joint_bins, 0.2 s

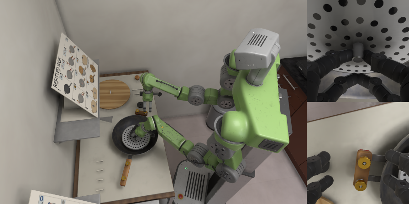R joints -3 -8 75 39 52 -137 -50, 530 -175 156, -1 0 -100, -26 97 0, 71, tips 19 -43 146, 18 44 147, -18 43 147, -18 -43 147. L joints -25 -28 75 46 8 -74 -46, 562 29 88, 55 -4 -84, 7 100 0, 6, tips 18 11 146, 18 -11 145, -18 -4 146, -18 5 145. Torso joints 785. Base. Camera 259 697 1327, 16 -61 -78, -96 -29 2

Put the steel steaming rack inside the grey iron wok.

128 128 128 128 128 128 128 143 128 128 128 128 128 128 128 128 128 128 128 128 128 129 126 127 127 130 127 0 128 128 128 128 128 128 128 128 128 128 128 128 128 128 128 128
